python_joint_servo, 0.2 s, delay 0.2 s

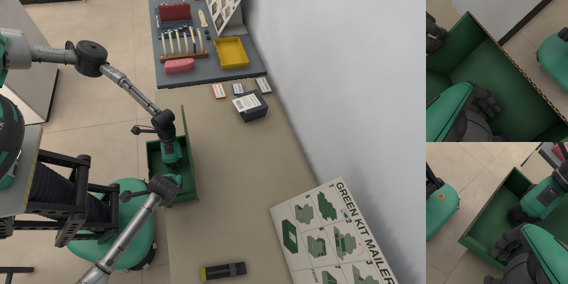R joints 54 43 -70 96 76 -71 -44, 425 -133 899, 1 -31 -95, -1 95 -31, 29, tips 15 22 124, 21 65 124, 4 68 124, -12 71 122, -27 73 109. L joints 55 28 -80 80 70 -64 -43, 439 66 826, 4 35 -93, 3 93 35, 33, tips 15 -23 124, 21 -71 126, 4 -70 126, -13 -72 121, -28 -74 109. Torso joints 364. Base. Camera 515 -365 1645, 12 49 -86, 98 -20 2
right.servo_j([0.942, 0.752, -1.223, 1.671, 1.320, -1.248, -0.775])
right.gripper.move(0.029)
right.move_thumb(0.015, 0.022, 0.124)
right.move_index(0.021, 0.065, 0.124)
right.move_middle(0.004, 0.068, 0.124)
right.move_ring(-0.012, 0.071, 0.122)
right.move_little(-0.027, 0.073, 0.109)
left.servo_j([0.968, 0.482, -1.401, 1.392, 1.226, -1.118, -0.755])
left.gripper.move(0.033)
left.move_thumb(0.015, -0.023, 0.124)
left.move_index(0.021, -0.071, 0.126)
left.move_middle(0.004, -0.070, 0.126)
left.move_ring(-0.013, -0.072, 0.121)
left.move_little(-0.028, -0.074, 0.109)
torso.move(0.364)
base.move(0.000, 0.000, 0.000)

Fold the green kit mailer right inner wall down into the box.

right.servo_j([0.943, 0.761, -1.193, 1.714, 1.338, -1.238, -0.765])
right.gripper.move(0.019)
right.move_thumb(0.015, 0.033, 0.123)
right.move_index(0.021, 0.063, 0.125)
right.move_middle(0.004, 0.066, 0.125)
right.move_ring(-0.012, 0.067, 0.122)
right.move_little(-0.027, 0.069, 0.109)
left.servo_j([0.959, 0.485, -1.409, 1.389, 1.218, -1.113, -0.748])
left.gripper.move(0.014)
left.move_thumb(0.016, -0.037, 0.122)
left.move_index(0.021, -0.061, 0.124)
left.move_middle(0.004, -0.062, 0.124)
left.move_ring(-0.013, -0.066, 0.121)
left.move_little(-0.028, -0.068, 0.109)
